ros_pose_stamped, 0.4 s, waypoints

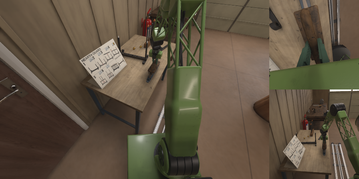R 831 -58 855, 7 -11 -99, -51 -86 6, 21. Base. Camera 15 190 1488, 62 -4 -78, -6 -100 0
pose: {position: {x: 0.8306, y: -0.0578, z: 0.8546}, orientation: {x: 0.963, y: -0.262, z: 0.048, w: 0.046}}
gripper: {position: 0.0212}
base: {forward: 0.0000, left: 0.0000, turn_left: 0.000}

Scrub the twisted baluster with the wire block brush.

pose: {position: {x: 0.8208, y: -0.0518, z: 0.8505}, orientation: {x: 0.963, y: -0.263, z: 0.045, w: 0.046}}
gripper: {position: 0.0000}
base: {forward: -0.0003, left: 0.0001, turn_left: 0.001}
